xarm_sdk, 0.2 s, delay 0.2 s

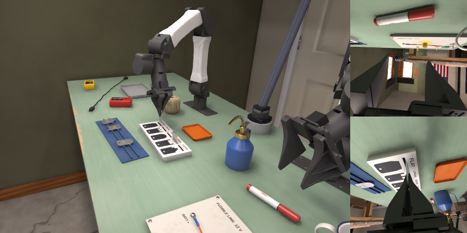R 333 -203 63, 5 41 -91, -99 14 0, 1. L 290 320 104, 77 -25 -59, 38 92 10, 75. Camera 748 534 423, -50 -76 -40, -84 54 3
right.set_servo_cartesian([333.3, -203.2, 62.5, 179.7, 24.1, -98.4])
right.set_gripper_position(15)
left.set_servo_cartesian([290.3, 319.9, 103.7, 170.1, 53.1, 149.7])
left.set_gripper_position(850)

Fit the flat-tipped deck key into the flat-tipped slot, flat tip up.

right.set_servo_cartesian([336.3, -202.3, 62.0, 180.4, 24.4, -97.9])
right.set_gripper_position(0)
